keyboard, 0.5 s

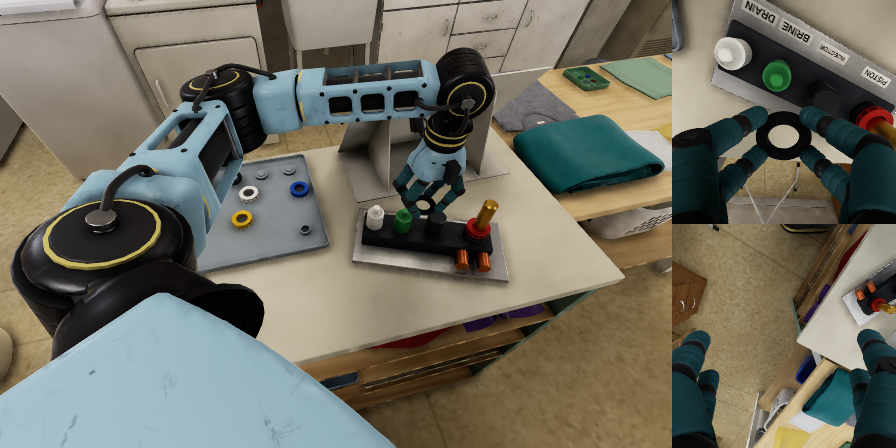R 476 110 132, 0 100 0, -69 0 72, 112, tips 19 -66 131, 19 66 131, -19 66 131, -19 -66 131. L 156 435 388, -1 100 0, 96 1 29, 24, tips 19 19 130, 19 -20 130, -19 -22 130, -19 21 130. Base. Head 46 52. Camera 598, 0 79 61, 100 0 0

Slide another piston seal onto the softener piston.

R> d1 s1 L> d101 r23 w9 x15
